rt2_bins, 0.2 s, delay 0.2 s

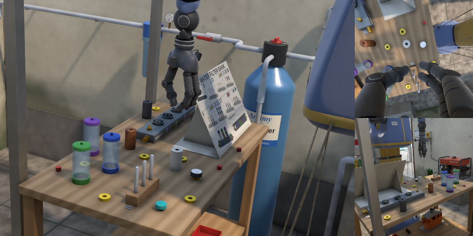R 574 -12 272, 0 0 -100, -94 34 -1, 21, tips 0 -23 176, 15 21 178, -15 21 178. Base. Camera -22 1427 798, 36 -87 -35, -91 -41 8

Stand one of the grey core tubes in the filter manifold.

0 135 158 107 128 127 150 220 128 128 128 128 128 128 128 128 128 128 128 128
